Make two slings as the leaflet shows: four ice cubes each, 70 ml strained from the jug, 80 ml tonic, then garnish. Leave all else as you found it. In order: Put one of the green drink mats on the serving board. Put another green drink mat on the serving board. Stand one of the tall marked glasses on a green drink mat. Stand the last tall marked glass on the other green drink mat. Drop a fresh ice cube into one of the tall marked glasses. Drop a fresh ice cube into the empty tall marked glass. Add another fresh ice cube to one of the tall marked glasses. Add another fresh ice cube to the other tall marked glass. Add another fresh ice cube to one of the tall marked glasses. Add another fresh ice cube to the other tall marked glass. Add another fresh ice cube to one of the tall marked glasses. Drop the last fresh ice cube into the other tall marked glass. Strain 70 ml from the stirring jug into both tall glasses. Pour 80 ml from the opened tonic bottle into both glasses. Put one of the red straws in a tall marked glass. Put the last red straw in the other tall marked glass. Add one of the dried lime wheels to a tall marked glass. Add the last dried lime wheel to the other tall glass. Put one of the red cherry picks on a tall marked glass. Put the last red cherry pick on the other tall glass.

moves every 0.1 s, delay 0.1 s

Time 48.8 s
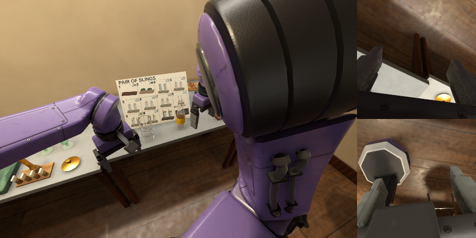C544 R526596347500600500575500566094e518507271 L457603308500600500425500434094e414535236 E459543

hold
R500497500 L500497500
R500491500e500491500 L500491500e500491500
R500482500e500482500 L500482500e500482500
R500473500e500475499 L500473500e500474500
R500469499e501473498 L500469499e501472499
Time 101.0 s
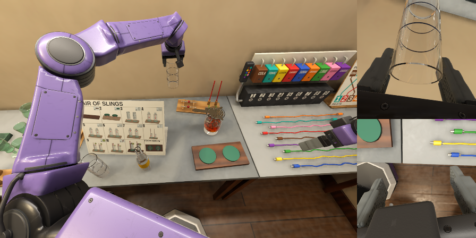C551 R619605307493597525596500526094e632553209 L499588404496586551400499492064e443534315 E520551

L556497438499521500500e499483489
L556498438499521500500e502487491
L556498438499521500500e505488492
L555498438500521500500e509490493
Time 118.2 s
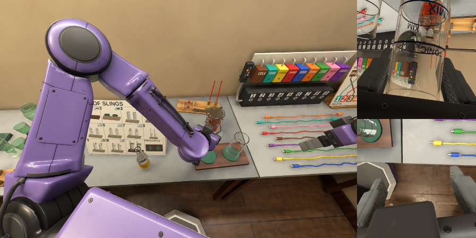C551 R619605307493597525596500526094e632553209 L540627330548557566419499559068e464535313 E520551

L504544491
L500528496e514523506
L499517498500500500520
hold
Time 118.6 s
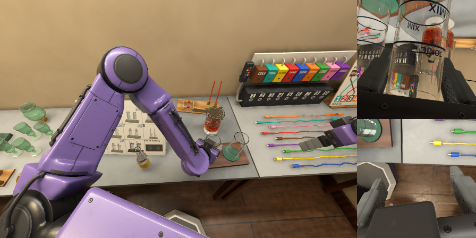C551 R619605307493597525596500526094e632553209 L542641327548557566419500559068e471542315 E520551

L499504499
hold
hold
hold
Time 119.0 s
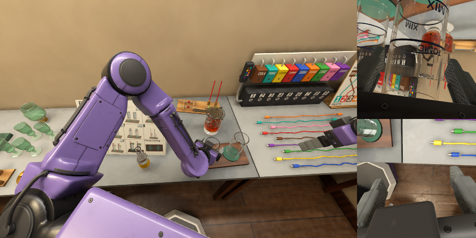C551 R619605307493597525596500526094e632553209 L542643327548557566419499559088e472544315 E520551

hold
L500500500500500500460
L500500500500500500460
L500500500500500500460
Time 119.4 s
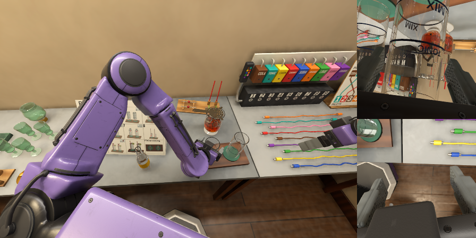C551 R619605307493597525596500526094e632553209 L542643327548557566419499559076e472544315 E520551

L499500500500500500490
L499500500500500500490
L499500500500500500490
hold
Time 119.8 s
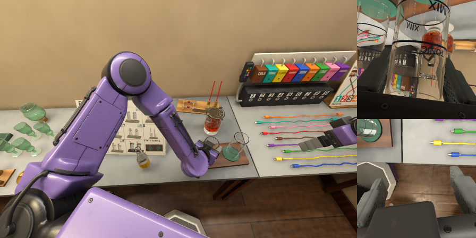C551 R619605307493597525596500526094e632553209 L541643327548557566419499559069e472544315 E520551

hold
hold
L500499501
L501498502
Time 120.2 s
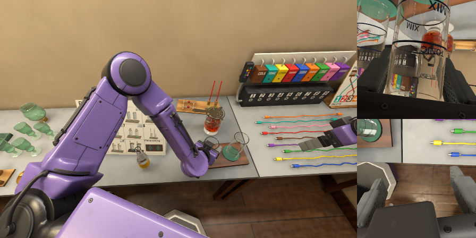C551 R619605307493597525596500526094e632553209 L541643327548557566419499559069e472544315 E520551

L502496503
L504496505
L505497506
L504500506
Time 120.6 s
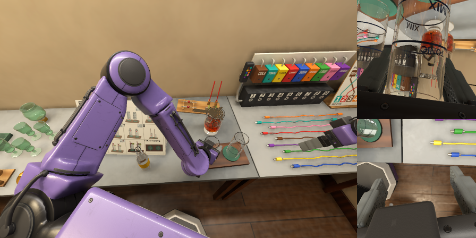C551 R619605307493597525596500526094e632553209 L542643328548557566419499559069e471544315 E520551

L503502504
L501502502500500500519
hold
L500500500
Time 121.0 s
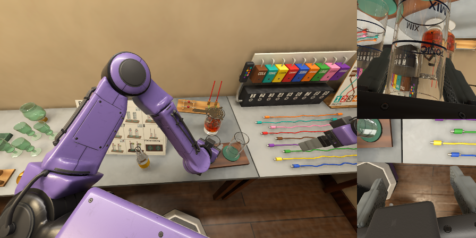C551 R619605307493597525596500526094e632553209 L543643330548557566419499559069e471545315 E520551

hold
hold
hold
L497497496
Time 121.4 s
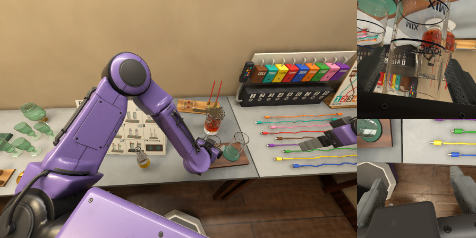C551 R619605307493597525596500526094e632553209 L543643330548557566419499559088e471545316 E520551

L493493492
L488486484
L483480477499499500500
L478474467498495501500
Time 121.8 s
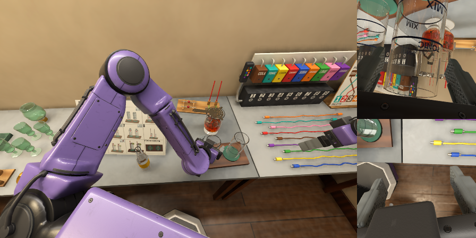C551 R619605307493597525596500526094e632553209 L542641327548557566419499559088e471543315 E520551

L474470461495488502500
L472466458492479503500e496476486
L468466460489471504500e494480489
L464468474487466504500e484486496
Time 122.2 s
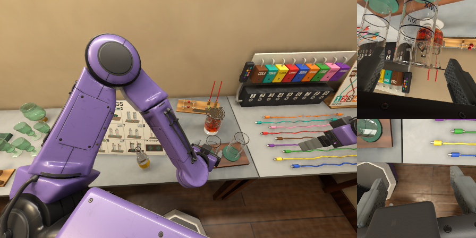C551 R619605307493597525596500526094e632553209 L534631315540561568413501550088e469534311 E520551

L459471493486464503500
L455475518485464502500
L452478538485464500500
L451480551485463500500
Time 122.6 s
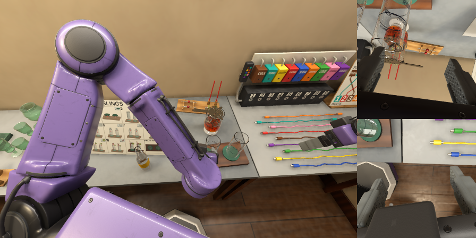C551 R619605307493596525596500526094e632553210 L519620313506574566400503506088e454529312 E520551

L450481555485463499500
L451480556485463498500
L452480556486464496500
L453480556487464493500
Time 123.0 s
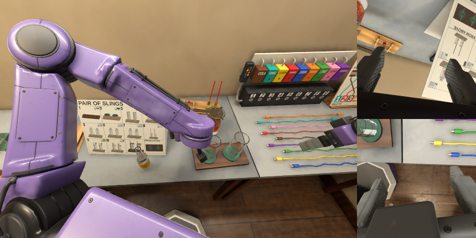C551 R619605307493597525596500526094e632553209 L504614328485584552405503469088e438530313 E520551

L453481557488463492500
L453481557489463491500e465515498
L454481556489463490500
L452482552490464489500
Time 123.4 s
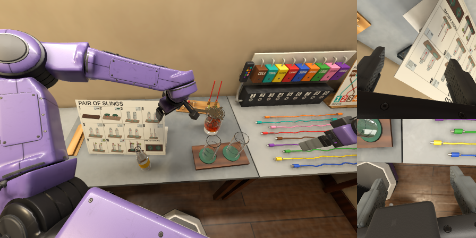C551 R619605307493596525596500526094e632553209 L488607348475592530427503432088e423534311 E520551

L450484546491464489500
L446488537493465489500
L444492528495467489500
L446497519497471489500
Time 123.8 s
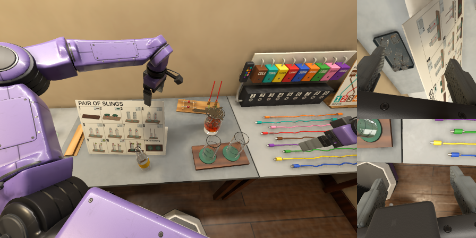C551 R619605307493597525596500526094e632553209 L472602364480598509462501407088e415539310 E520551

L453499512498476491500
L465501506498482494500
L478500504499488496500
L489500502
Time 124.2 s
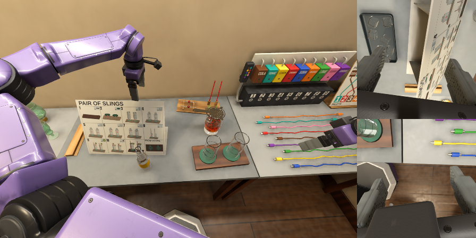C551 R619605307493597525596500526094e632553209 L455601369490600501492500400088e405544306 E520551

hold
hold
hold
L499493498500499498500
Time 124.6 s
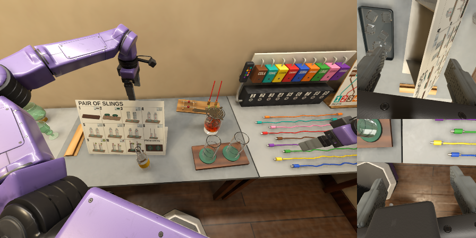C551 R619605307493597525596500526094e632553209 L452601370492600500498500400088e402545305 E520551

L498484496500496494500
L496469491501492488500
L492458485502489482500
L487454477503486477500
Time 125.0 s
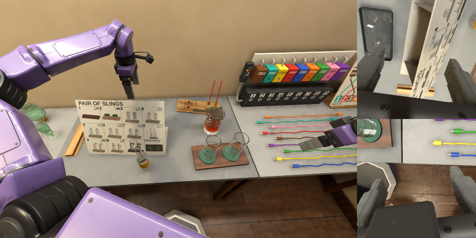C551 R619605307493597525596500526094e632553209 L451596368498600500502500400088e400545303 E520551

L481458470503484475500
L475468464503484475500
L471479461504485476500
L473490463504488479500
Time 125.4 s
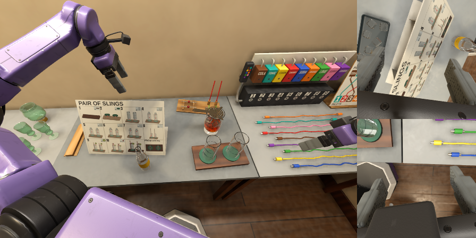C551 R619605307493597525596500526094e632553210 L446582359525597507519502402088e386555291 E520551

L477497468503490483500e482560467
L484502478502493488500e490542474
L490505487501495493500e495527482
L496504494500497497500
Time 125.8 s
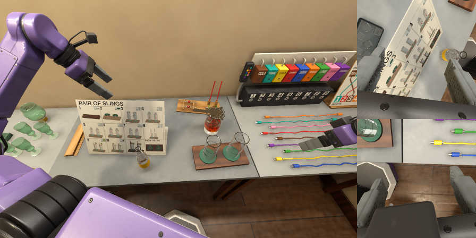C551 R619605307493597525596500526094e632553210 L438579348544588516532501405088e378576279 E520551

hold
hold
hold
L499500500500500500500
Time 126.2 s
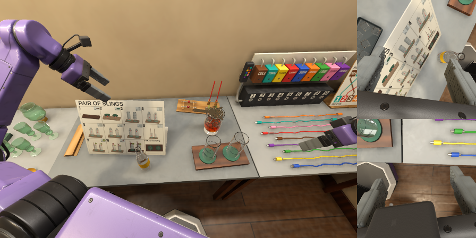C551 R619605307493597525596500526094e632553209 L436580347546587517535500406088e377580276 E520551

hold
B504500500
B517500500
B533500500
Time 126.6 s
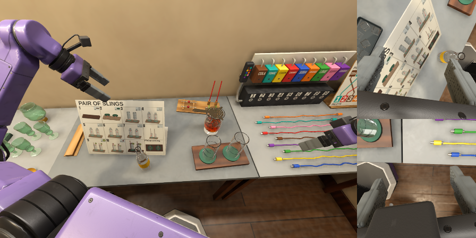C551 R619605307493596525596500526094e632553210 L436580347547587517535500406088e378580277 E520551

B545500501
B549500501
B545500501
B533500501
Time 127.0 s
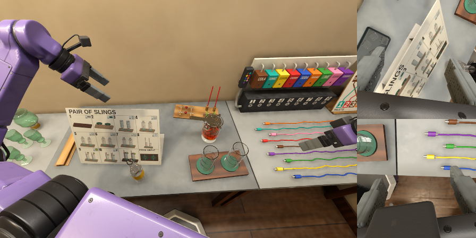C551 R619605307493597525596500526094e632553209 L436580347546587517535500406088e377580276 E520551

B516500501
hold
hold
hold
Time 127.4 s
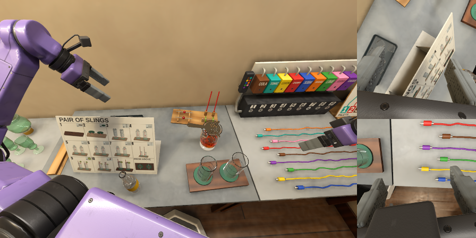C551 R619605307493597525596500526094e632553210 L436580347546587517535500406088e377580276 E520551

hold
hold
hold
hold
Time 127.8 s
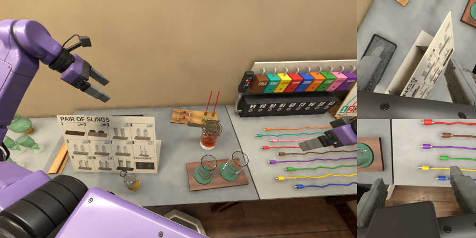C551 R619605307493597525596500526094e632553209 L436581346546587517535500406088e377580276 E520551

hold
L500500499
hold
hold
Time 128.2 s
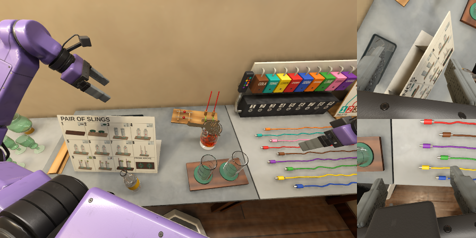C551 R619605307493597525596500526094e632553210 L436580347547587517535500406088e378580277 E520551

hold
L500507503500502502460
L500516508500504504460
L500533518500509508469
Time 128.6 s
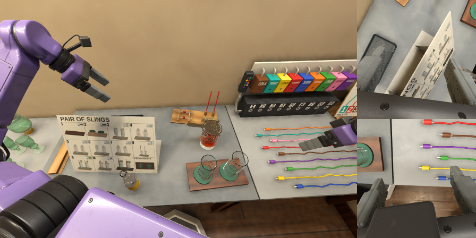C551 R619605307493597525596500526094e632553209 L436581347546587517534500406073e377580276 E520551

L501547527500513512500
L501559533500516515500
L501565536501517516500
L500568537501519515500
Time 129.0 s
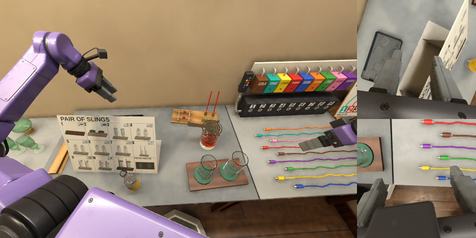C551 R619605307493597525596500526094e632553209 L436595355537592511521503402042e378574280 E520551

L500569537501520515500
L501569537501520514500
L502569536501521513500
L502570534501521512500
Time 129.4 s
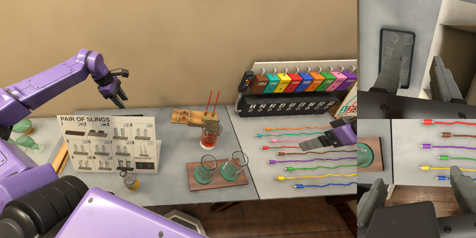C551 R619605307493597525596500526094e632553209 L437618367522598504498504400042e385563291 E520551

L502570533501522512500
L502569531501522511500
L503564529501520510500
L503551522501516507500
